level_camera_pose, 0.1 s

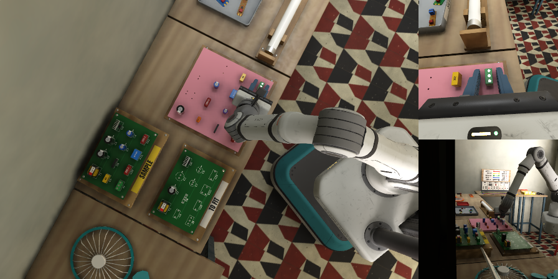R 160 1408 300, 34 65 67, 89 0 -46, 30. Camera 1430, 0 100 9, 100 0 0
R540852325534565567589500454030

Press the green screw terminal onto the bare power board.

R540852325534566567589501454030
